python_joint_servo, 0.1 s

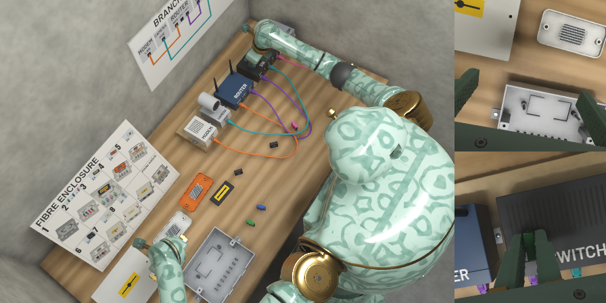R joints 55 30 -24 67 70 -106 41, 636 -367 101, 34 0 -94, 1 -100 1, 13. L joints 117 82 -119 123 -127 83 -161, 416 385 158, 27 0 -96, 0 -100 0, 110. Torso joints 362. Base. Camera 39 397 1303, 34 -30 -89, -81 -58 -11
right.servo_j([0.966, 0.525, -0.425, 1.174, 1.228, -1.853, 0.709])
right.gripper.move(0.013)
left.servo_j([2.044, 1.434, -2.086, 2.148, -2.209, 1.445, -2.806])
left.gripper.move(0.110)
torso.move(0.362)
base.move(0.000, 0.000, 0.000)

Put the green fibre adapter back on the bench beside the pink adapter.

right.servo_j([0.972, 0.534, -0.417, 1.214, 1.262, -1.910, 0.749])
right.gripper.move(0.008)
left.servo_j([2.044, 1.435, -2.086, 2.149, -2.210, 1.445, -2.806])
